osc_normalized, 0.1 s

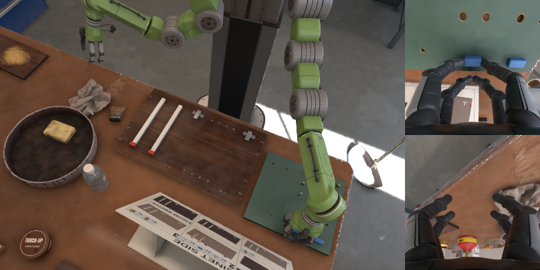R 216 -594 95, 24 -24 -94, 68 73 -1, 72, tips 18 -44 146, 18 44 146, -18 44 146, -18 -44 146. L 681 368 37, 14 -2 -99, 12 99 0, 26, tips 18 21 146, 18 -21 146, -18 -5 147, -18 7 147. Base. Camera 983 112 1064, -48 -12 -87, -30 95 3

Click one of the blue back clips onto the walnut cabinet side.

[0.000, 0.000, 0.000, 0.000, 0.000, 0.000, -0.15, 0.000, 0.000, 0.000, 0.000, 0.000, 0.000, 0.000, 0.000, 0.000, 0.000, 0.000, 0.000, 0.000, 0.000, 0.000, 0.000, 0.000, 0.000, 0.85, 0.000, -0.047, -0.021, 0.000, 0.069, -0.038, 0.000, 0.064, -0.049, 0.000, -0.062, -0.046, 0.000, 0.000, 0.000]
